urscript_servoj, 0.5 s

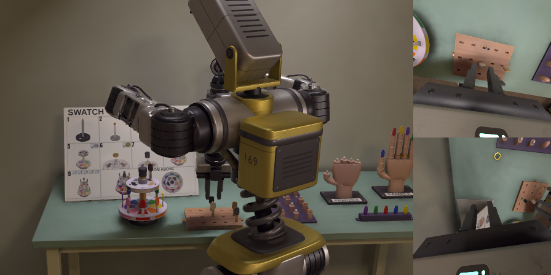R joints 81 46 -70 87 -98 103 141, 500 -260 232, 0 0 -100, -98 20 0, 24. L joints 91 -4 -112 106 74 -67 84, 298 -91 90, 14 -8 -99, -51 -86 0, 24. Torso joints 433. Base. Camera -931 851 774, 76 -57 -31, -59 -81 3
servoj([1.4071, 0.7952, -1.2131, 1.5162, -1.7032, 1.8061, 2.4577]) # right
rq_move(200) # right
servoj([1.5869, -0.0693, -1.9597, 1.8550, 1.2921, -1.1720, 1.4744]) # left
rq_move(200) # left
set_torso([0.433])
set_base([0.000, 0.000, 0.0000])

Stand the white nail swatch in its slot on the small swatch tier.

servoj([1.4079, 0.7955, -1.2124, 1.5162, -1.7023, 1.8067, 2.4575]) # right
servoj([1.5286, -0.0992, -2.0376, 1.8112, 1.2116, -1.1156, 1.5181]) # left
